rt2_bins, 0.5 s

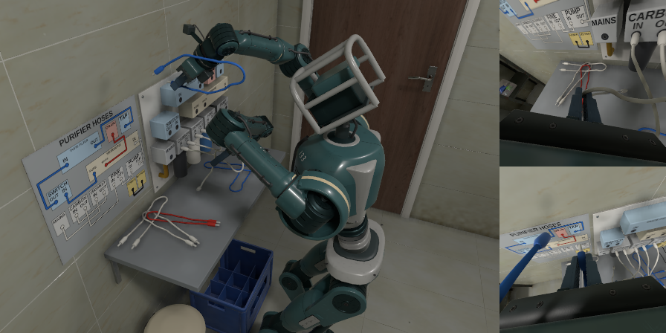R 490 97 1370, 73 -4 -68, -3 -100 2, 13. L 444 -14 1050, 66 48 -58, 20 -85 -48, 5. Base. Camera -62 955 1763, 30 -78 -56, -93 -37 1

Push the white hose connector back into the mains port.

0 128 128 128 128 128 128 255 146 140 152 128 129 167 255 128 128 128
